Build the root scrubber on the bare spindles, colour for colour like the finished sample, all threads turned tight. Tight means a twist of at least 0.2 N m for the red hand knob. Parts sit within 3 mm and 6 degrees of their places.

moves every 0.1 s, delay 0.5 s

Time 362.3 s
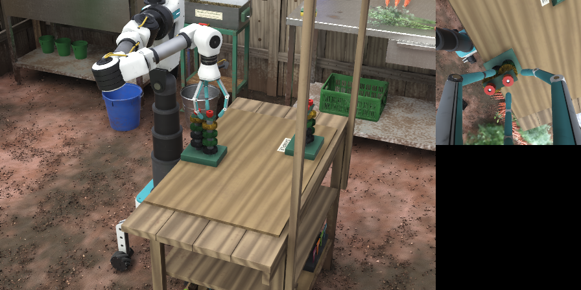C531 R490771767500600500519500402069t500459700i535520700m465520700e407715734

R497464505
R494453508
R488449513
R484452517
R482464517
R485476514
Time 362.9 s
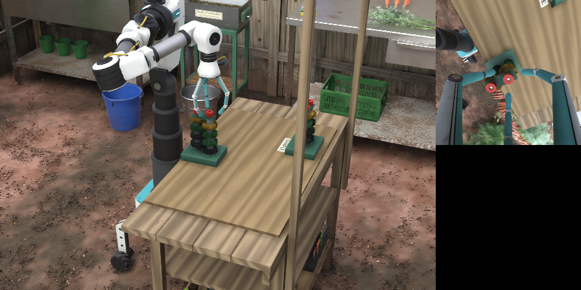C531 R490768767500600500519500402070t500458700i536520700m465520700e407714734

R491488509
hold
hold
hold
hold
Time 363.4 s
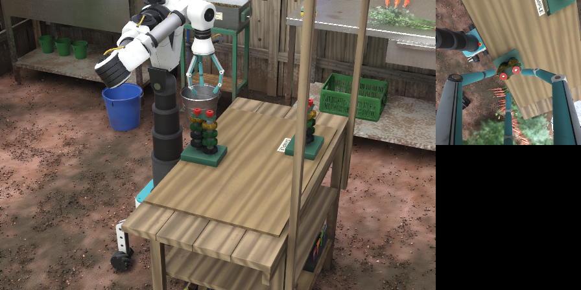C531 R485748773501600500519499402070t500458700i536520700m465520700e410711734

hold
hold
hold
hold
hold
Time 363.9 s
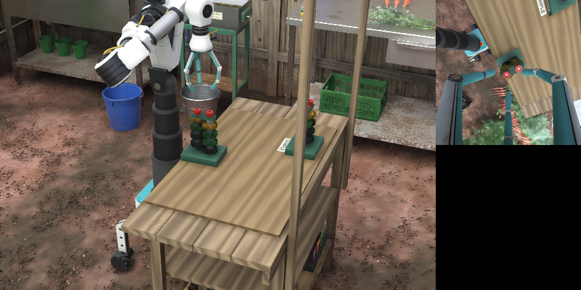C531 R483746774500600500519500402070t500458700i536520700m465520700e411710734

hold
hold
hold
hold
hold
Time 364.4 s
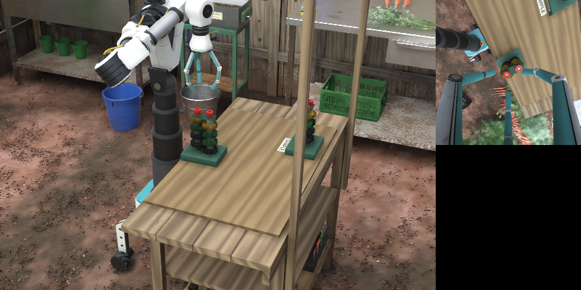C531 R483746774500600500519500402070t500458700i536520700m465520700e411710733

done
